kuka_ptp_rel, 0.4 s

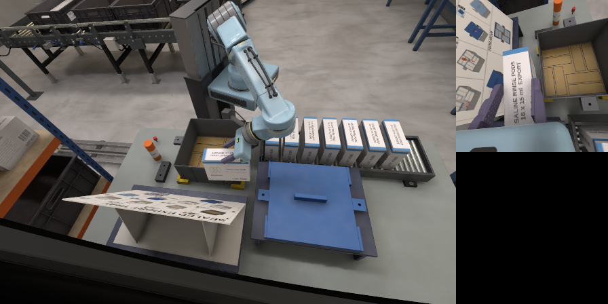R joints 69 46 32 80 -107 114 -84, 303 -530 279, -70 -36 -61, -43 90 -4, 48. Torso joints 533. Base. Camera 569 -849 813, -38 46 -80, 85 51 -12

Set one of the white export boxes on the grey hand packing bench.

PTP_REL {A1 1.22, A2 1.02, A3 -1.52, A4 -2.07, A5 0.72, A6 -0.05, A7 -0.03}
GRIP(38.6)
